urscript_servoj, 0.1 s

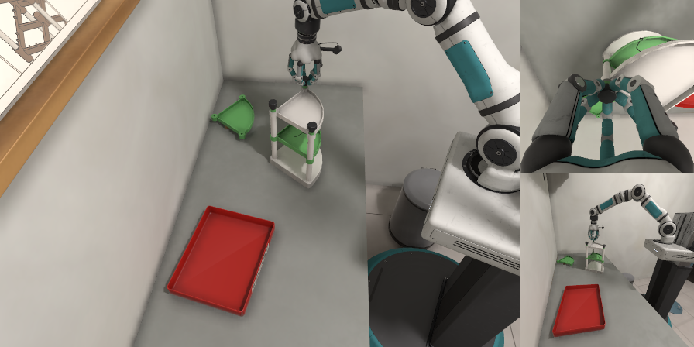R joints 21 43 75 0 62 -76, 663 -229 292, 0 0 -100, 57 82 0, 23, tips 0 -20 146, 19 -6 146, 11 16 146, -11 16 146, -19 -6 146. Torso joints 706. Base. Camera 233 787 1110, 34 -54 -77, -88 -48 -5
servoj([0.3645, 0.7527, 1.3152, 0.0028, 1.0761, -1.3260])
rq_move(218)
set_thumb([0.000, -0.020, 0.146])
set_index([0.019, -0.006, 0.146])
set_middle([0.011, 0.016, 0.146])
set_ring([-0.011, 0.016, 0.146])
set_little([-0.019, -0.006, 0.146])
set_torso([0.706])
set_base([0.000, 0.000, 0.0000])

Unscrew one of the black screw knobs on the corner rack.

servoj([0.3636, 0.7517, 1.3120, 0.0000, 1.0815, -1.7775])
rq_move(242)
set_thumb([0.000, -0.005, 0.139])
set_index([-0.002, -0.001, 0.133])
set_middle([0.001, 0.001, 0.136])
set_ring([0.000, 0.001, 0.135])
set_little([0.000, 0.000, 0.134])
